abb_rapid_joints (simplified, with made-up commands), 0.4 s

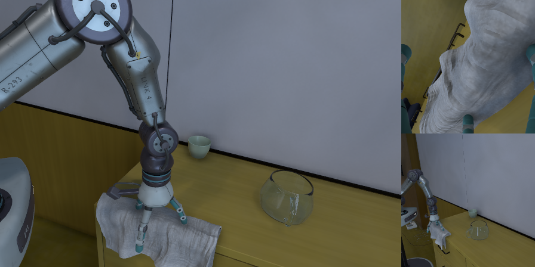R joints 2 40 122 17 -47, 377 -11 755, 1 0 -100, 71 71 1, 119, tips 0 -69 123, 61 35 122, -61 35 123. Torso joints 531. Camera 229 -391 1180, 49 77 -41, 87 -48 13
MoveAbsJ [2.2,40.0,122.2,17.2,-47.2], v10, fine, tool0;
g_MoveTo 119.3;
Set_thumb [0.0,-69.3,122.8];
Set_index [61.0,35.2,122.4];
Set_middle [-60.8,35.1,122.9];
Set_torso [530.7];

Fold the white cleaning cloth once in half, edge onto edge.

MoveAbsJ [2.3,40.6,121.9,17.3,-47.3], v10, fine, tool0;
g_MoveTo 111.3;
Set_thumb [0.0,-69.4,123.4];
Set_index [52.7,30.0,126.4];
Set_middle [-54.8,32.1,124.9];
